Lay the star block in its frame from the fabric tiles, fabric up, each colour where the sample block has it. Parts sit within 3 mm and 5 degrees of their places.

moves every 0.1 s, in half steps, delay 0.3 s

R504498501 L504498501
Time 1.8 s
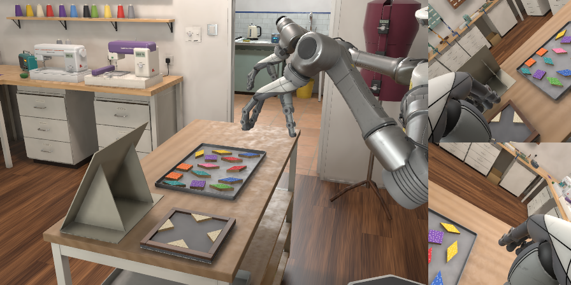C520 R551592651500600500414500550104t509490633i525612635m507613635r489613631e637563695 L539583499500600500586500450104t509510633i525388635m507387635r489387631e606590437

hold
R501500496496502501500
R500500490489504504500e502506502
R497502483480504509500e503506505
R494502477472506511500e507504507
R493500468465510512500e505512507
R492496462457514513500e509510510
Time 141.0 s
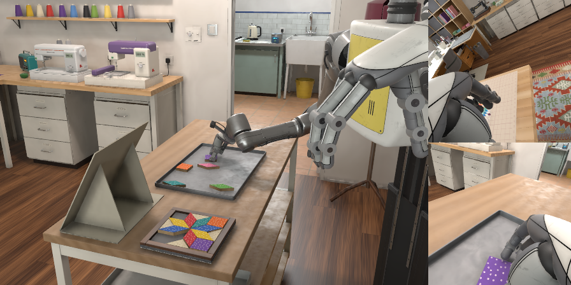C520 R497660636453588502503500600028t515520623i517581623m507547580r489543571e607614626 L547543359500600500599500515104t509510633i525388635m507387635r489387631e639550352

Rt500503500i500498499m500500499r500500499
R502498500t500504500i500497499m500500496r500500497
R502488500t500505499i500496499
R500476498t501505499i501495499m500500497r500500497
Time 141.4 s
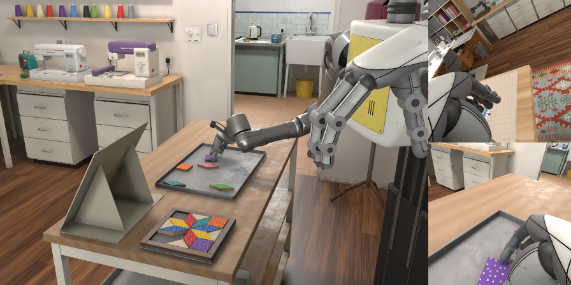C520 R497660636453588502503500600027t515520623i517578624m507547580r489543571e607614626 L547543359500600500599500515104t509510633i525388635m507387635r489387631e639550352

R497468483500494500500i501494499m500500497r500500497
R494464464500486500500m500500497r500500497e496490511
R488470437500478500500m500500497r500500497e494492509
R484480416498472500500m500500497r500501497e490500500
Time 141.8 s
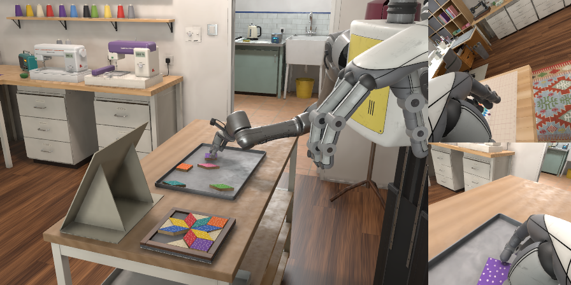C520 R497656635453588501503500600025t515521623i517578623m507547576r489543567e607614626 L547543359500600500599500515104t509510633i525388635m507387635r489387631e639550352

R482490406498470502500e485506493
R480496401500468502500m500501498e481510491
R481498397500468500500m500501498r500501499e476512488
R481498395498468500500e470512487
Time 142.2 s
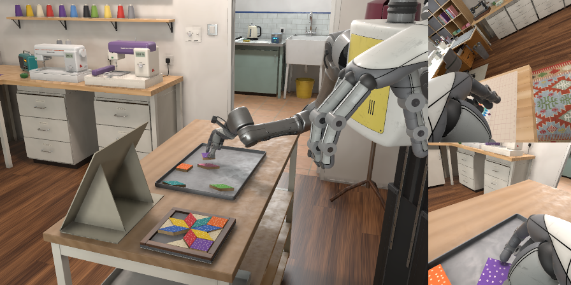C520 R494651620454588493485500599025t515521623i517578624m507547572r489544563e605613627 L547543359500600500599500515104t509510633i525388635m507387635r489387631e639550352

R481500397498468500500e468512484
R479500397498468500500e467512482
R479498397498468502500e463512481
R479498397498468502500e461512481
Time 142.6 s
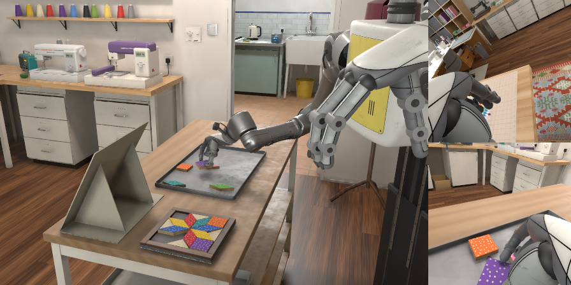C520 R490651597457588483463500593026t515521623i517578624m507548569r489545562e600615624 L547543359500600500599500515104t509510633i525388635m507387635r489387631e639550352

R481500397498466500500e457512478
R479500397498466500500e454510474
R479498399498468500500e450508471
R479498397498468500500e448508471
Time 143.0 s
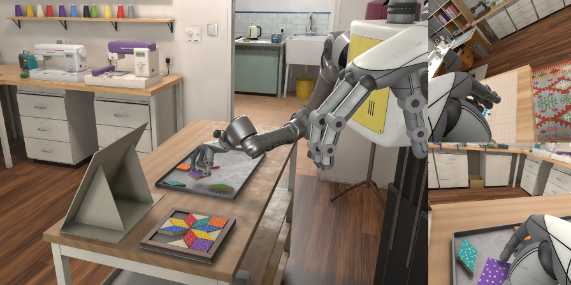C520 R486651574461588473442500581026t515521623i517578624m507548569r489545562e591618620 L547543359500600500599500515104t509510633i525388635m507387635r489387631e639550352

R479498397498468500500e447506469
R479498399498468500500e445506466
R479500399498468500500e445504464
R480502403498470500500e446502462
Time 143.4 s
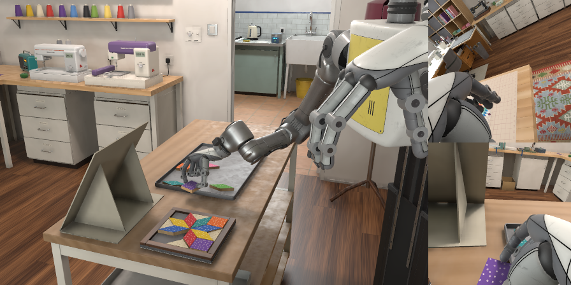C520 R482651551470589465424500565026t515521623i517578624m507548569r489545562e581620614 L547543358500600500599500515104t509510633i525388635m507387635r489387631e639550352

R482502414498474502500e451498465
R486504427498476502500
R489506445498480500500
R492508464500486500500
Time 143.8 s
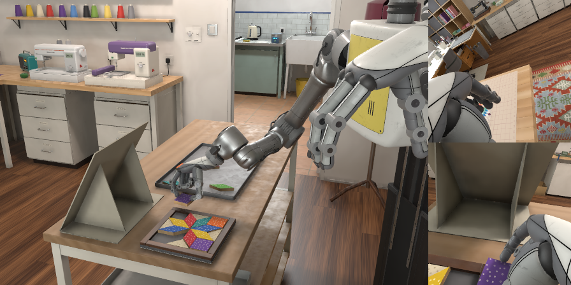C520 R478651528478589459412500547026t515521623i517578624m507548569r489545562e569621605 L547543358500600500599500515104t509510633i525388635m507387635r489387631e639550352

R497506481
Ri500496499
R502498502498500500500t501503499i500497499m500500502r500500501
Rr500500502
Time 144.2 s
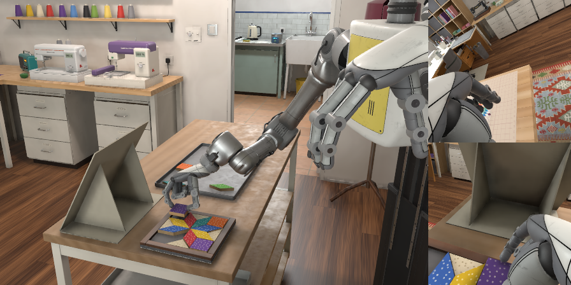C520 R476653517484589457406500535026t515521623i517578624m507548569r489545562e562621600 L547543358500600500599500515104t509510633i525388635m507387635r489387631e639550352

Rm500499503
Rr500500502
R499502506495502503500t501504500i500496499
R499504508493504505500
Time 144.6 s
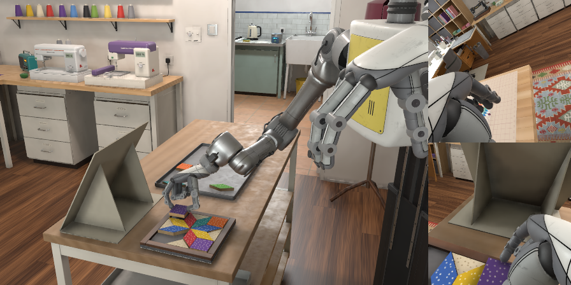C520 R476653517484588456406500535026t515521622i517578624m507548571r489545563e562621600 L547543359500600500599500515104t509510633i525388635m507387635r489387631e639550352

R499506506t501505499i500495498m500501499r500500499
R500506502t501506499i501494498m500501498r500500498
R502506498
R505506497m500500498r500500498
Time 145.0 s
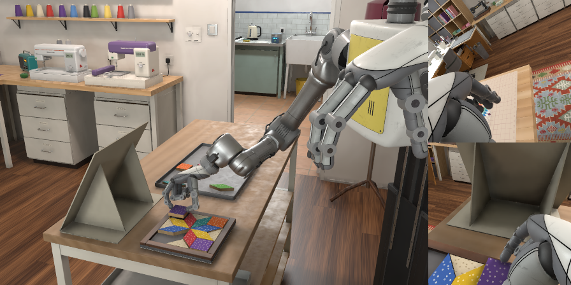C520 R475654517482587454407500536025t515521623i517578624m507547573r489545565e564622600 L547543358500600500599500515104t509510633i525388635m507387635r489387631e639550352

R504504499
R504504503
R501504504
R501504504
